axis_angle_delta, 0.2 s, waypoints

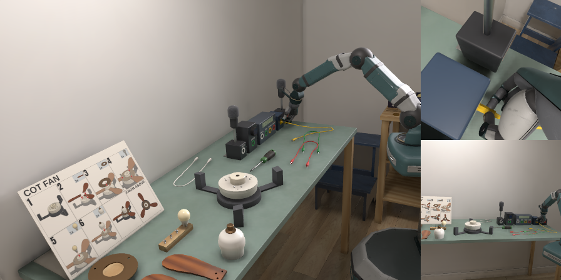R 632 -302 31, 51 40 -76, -28 -77 -58, 0, tips 16 34 107, 19 53 109, 7 45 63. Base. Camera 464 1680 746, 27 -89 -37, -96 -25 -10

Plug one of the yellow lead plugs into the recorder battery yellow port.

position: 1.0 -0.3 0.1; rotation: -0.41 -0.90 0.16 0.3; thumb: 0.5 2.3 -1.7; index: 0.6 -2.5 -2.2; middle: 0.0 0.0 0.0
base: 0.0 0.0 0.0
